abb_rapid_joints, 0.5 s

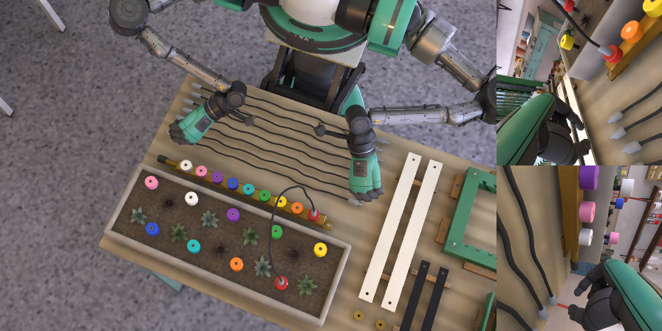R joints 112 41 -126 130 37 -111 71, 436 -252 55, 2 -82 -58, 100 2 0, 5, tips 15 32 124, 16 62 126, 7 43 74, -10 40 66, -21 39 60. L joints 76 74 -71 139 43 -101 59, 413 293 87, -12 41 -90, -99 -16 6, 6, tips 15 -32 124, 16 -63 126, 7 -44 74, -10 -40 66, -21 -39 59. Torso joints 207. Base. Camera 902 270 1413, -31 -20 -93, -40 92 -7
T_ROB_R: MoveAbsJ [111.7,40.6,-125.6,129.8,36.7,-110.9,71.1], vmax, fine, tool0;
T_ROB_R: g_MoveTo 5.3;
T_ROB_R: Set_thumb [14.9,32.3,123.9];
T_ROB_R: Set_index [15.7,61.9,125.5];
T_ROB_R: Set_middle [6.6,43.4,73.8];
T_ROB_R: Set_ring [-9.6,40.3,65.8];
T_ROB_R: Set_little [-20.9,38.8,60.0];
T_ROB_L: MoveAbsJ [76.3,73.5,-71.2,138.9,43.2,-101.1,59.0], vmax, fine, tool0;
T_ROB_L: g_MoveTo 6.1;
T_ROB_L: Set_thumb [15.3,-31.9,124.0];
T_ROB_L: Set_index [15.6,-62.6,125.6];
T_ROB_L: Set_middle [6.6,-43.5,73.9];
T_ROB_L: Set_ring [-10.1,-40.0,65.6];
T_ROB_L: Set_little [-21.5,-39.0,59.4];
Set_torso [206.5];
Set_base [0.0,0.0,0.0];

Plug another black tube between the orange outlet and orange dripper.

T_ROB_R: MoveAbsJ [111.7,40.6,-125.5,129.9,36.8,-110.9,71.1], vmax, fine, tool0;
T_ROB_R: g_MoveTo 5.4;
T_ROB_R: Set_thumb [14.8,32.4,123.9];
T_ROB_R: Set_index [15.6,62.2,125.5];
T_ROB_R: Set_middle [6.6,43.3,73.3];
T_ROB_R: Set_ring [-9.6,39.6,65.1];
T_ROB_R: Set_little [-20.7,38.7,60.0];
T_ROB_L: MoveAbsJ [96.7,66.8,-91.9,138.6,42.1,-103.3,58.8], vmax, fine, tool0;
T_ROB_L: Set_thumb [14.9,-31.4,124.0];
T_ROB_L: Set_index [15.4,-63.3,126.0];
T_ROB_L: Set_middle [6.6,-43.5,73.1];
T_ROB_L: Set_ring [-10.2,-39.5,65.2];
T_ROB_L: Set_little [-20.9,-38.9,59.4];
Set_base [-0.1,0.0,0.0];
